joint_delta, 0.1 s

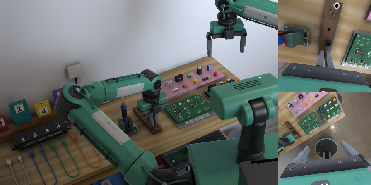R joints 135 18 -108 76 -49 98 -125, 575 -62 334, 0 0 -100, 0 -100 0, 110. L joints 121 41 -126 105 110 -71 75, 572 225 37, 0 0 -100, 36 -93 0, 6. Torso joints 448. Base. Camera -838 337 1283, 79 -4 -61, -11 -99 -8

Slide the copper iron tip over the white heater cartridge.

L502501501500502497499494 B500500500
